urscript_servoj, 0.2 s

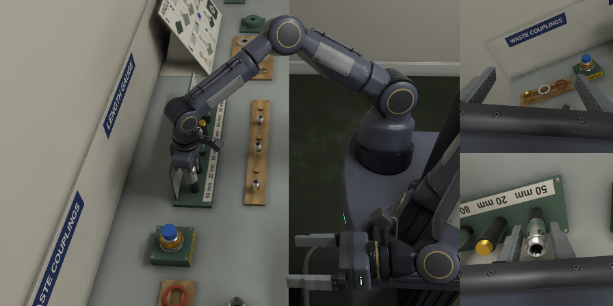R joints -9 61 19 62 -38 71 47, 591 -37 87, 0 0 -100, 17 99 0, 37. L joints 59 -31 -5 144 85 60 25, 322 343 321, 98 -7 -21, -15 -89 -43, 110. Torso joints 494. Base. Camera 374 743 1047, 9 -66 -74, -100 -8 -5
servoj([-0.1616, 1.0702, 0.3331, 1.0795, -0.6669, 1.2323, 0.8116]) # right
rq_move(169) # right
servoj([1.0357, -0.5474, -0.0911, 2.5117, 1.4906, 1.0441, 0.4282]) # left
rq_move(0) # left
set_torso([0.494])
set_base([0.000, 0.000, 0.0000])

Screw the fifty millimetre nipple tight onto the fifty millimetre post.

servoj([-0.1256, 1.0822, 0.4106, 1.0799, -0.7347, 1.2556, 0.3272]) # right
